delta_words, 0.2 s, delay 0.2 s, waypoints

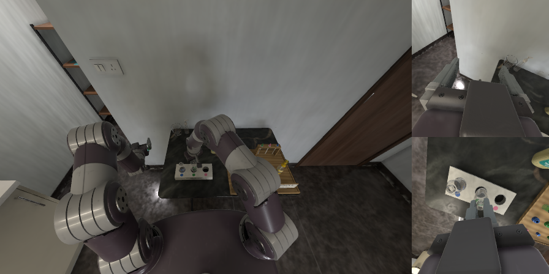R -77 734 449, -10 99 14, 84 1 54, 17. L -376 611 487, -33 35 88, 94 0 35, 94. Base. Head -6 49. Camera 894, 0 75 66, 100 0 0

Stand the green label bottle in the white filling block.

R down 14 cw 1 close 17 L right 0 tipaway 0 B500500500 E503499
